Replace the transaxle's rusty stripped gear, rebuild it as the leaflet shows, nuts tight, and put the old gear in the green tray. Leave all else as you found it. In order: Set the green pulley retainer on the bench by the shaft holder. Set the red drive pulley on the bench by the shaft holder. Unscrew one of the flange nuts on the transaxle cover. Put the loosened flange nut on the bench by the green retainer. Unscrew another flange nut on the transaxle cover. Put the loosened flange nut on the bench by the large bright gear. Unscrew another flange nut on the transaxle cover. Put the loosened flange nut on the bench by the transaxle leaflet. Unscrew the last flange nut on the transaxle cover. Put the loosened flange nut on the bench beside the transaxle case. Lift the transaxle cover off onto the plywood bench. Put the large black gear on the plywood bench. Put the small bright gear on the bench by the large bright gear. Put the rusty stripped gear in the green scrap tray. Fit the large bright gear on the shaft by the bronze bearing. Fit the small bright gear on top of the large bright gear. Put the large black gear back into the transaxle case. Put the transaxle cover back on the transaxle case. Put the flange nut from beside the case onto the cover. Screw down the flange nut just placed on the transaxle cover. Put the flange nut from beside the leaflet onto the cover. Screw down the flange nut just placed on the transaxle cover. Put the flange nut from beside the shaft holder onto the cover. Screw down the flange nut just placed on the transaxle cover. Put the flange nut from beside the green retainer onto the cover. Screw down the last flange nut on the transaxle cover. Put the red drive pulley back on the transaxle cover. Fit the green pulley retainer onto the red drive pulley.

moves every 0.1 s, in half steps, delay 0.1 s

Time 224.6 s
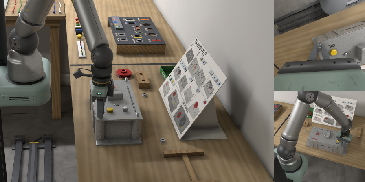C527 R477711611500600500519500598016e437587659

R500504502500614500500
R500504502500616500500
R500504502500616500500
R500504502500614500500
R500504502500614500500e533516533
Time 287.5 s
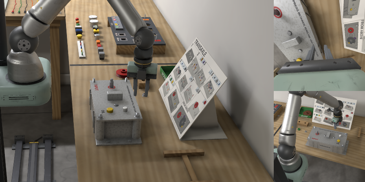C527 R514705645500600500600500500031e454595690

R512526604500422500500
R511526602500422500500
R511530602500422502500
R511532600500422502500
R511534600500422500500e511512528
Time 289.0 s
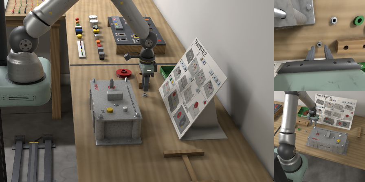C527 R521730706500600500484500599031e460604703

R500514498
R500526500
R502528500
R502524500
R500518500
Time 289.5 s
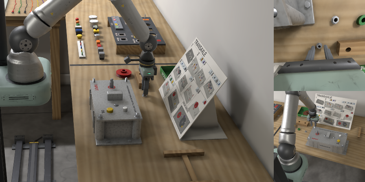C527 R521735706500600500484500599031e463606704

R500510500
hold
hold
R500500500500500500469
hold
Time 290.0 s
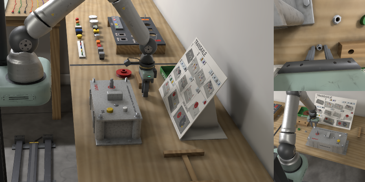C527 R521737706500600500484500599031e464608704

hold
hold
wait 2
R500490500500486500500
R500478500500470500500
R500466498500450500500
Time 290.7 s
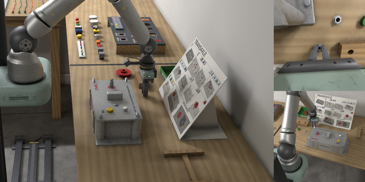C527 R521736706500600500480500598016e464607703

R498454499500434500500
R493448498500424500500
R490446494500418500500
R487446489500416500500
R482448486500418500500
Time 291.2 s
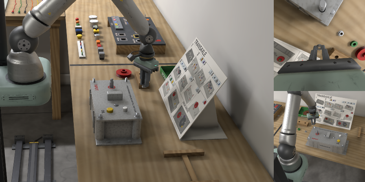C527 R520724705500600500425500566016e458599694

R475452484500418500500
R470458481500418500500
R467462475498418500500
R465466474498416500500
R462470472500416500500
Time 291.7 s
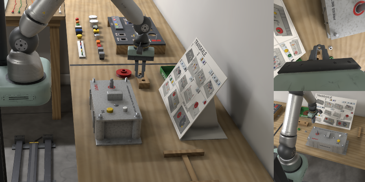C527 R512711700500600500400500493016e448591683

R460474473500418502500
R458476472500420502500
R462484472500424500500
R472498480500438500500
R483510488500452500500
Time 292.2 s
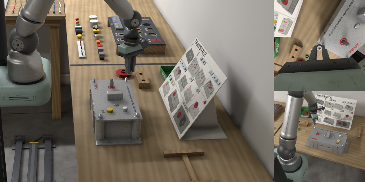C527 R502704692500600500434500425016e437584675

R493514496500468500500
R498512499500480500500
R500508500500490500500
hold
hold
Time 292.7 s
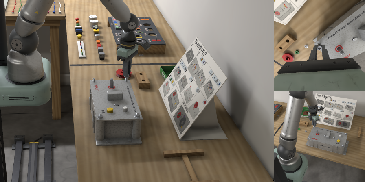C527 R499707691500600500457500410016e437585672

hold
hold
R500502500e502500508
R500506500
R500508502
R500508500
